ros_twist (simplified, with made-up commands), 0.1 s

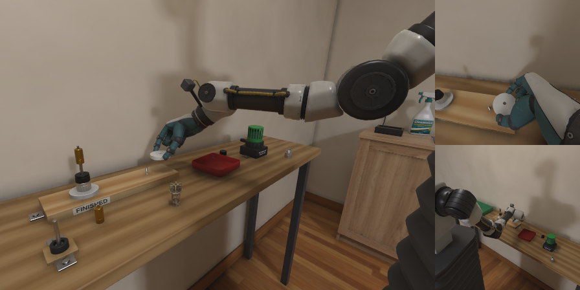R 669 -194 873, 27 54 -80, 89 -45 0, 33, tips 16 14 124, 15 77 125, 6 45 63, -10 43 56, -22 41 51. Base. Camera 304 264 1068, 37 -88 -28, -92 -40 4

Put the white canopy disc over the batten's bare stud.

twist: {linear: {x: 0.008, y: 0.027, z: 0.000}, angular: {x: 0.00, y: 0.00, z: 0.00}}
gripper: {position: 0.017}
thumb: {thumb_x: 0.000, thumb_y: 0.000, thumb_z: 0.000}
index: {index_x: 0.000, index_y: 0.000, index_z: 0.000}
middle: {middle_x: 0.000, middle_y: 0.000, middle_z: 0.000}
ring: {ring_x: 0.000, ring_y: 0.000, ring_z: 0.000}
little: {little_x: 0.000, little_y: 0.000, little_z: 0.000}
cmd_vel: {linear: {x: 0.000, y: 0.000}, angular: {z: 0.00}}
